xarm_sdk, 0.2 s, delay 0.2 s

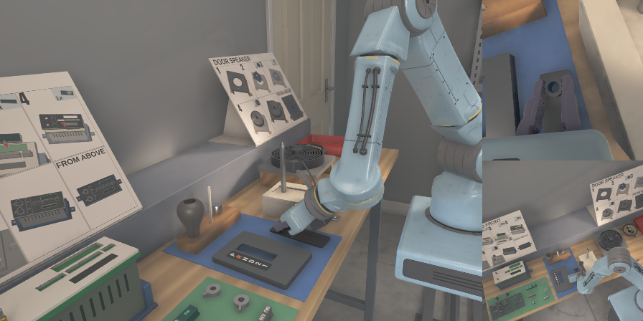R 394 331 19, 77 -8 -63, -10 -99 0, 20. Base. Camera 119 919 379, 52 -80 -31, -85 -52 -7
arm.set_servo_cartesian([394.4, 331.1, 19.1, -179.8, -51.0, -5.9])
arm.set_gripper_position(242)
base.move(0.0, 0.0, 0.0)

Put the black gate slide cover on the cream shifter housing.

arm.set_servo_cartesian([396.7, 325.6, 76.5, -179.9, -51.1, -4.8])
arm.set_gripper_position(128)
base.move(0.0, 0.1, 0.0)
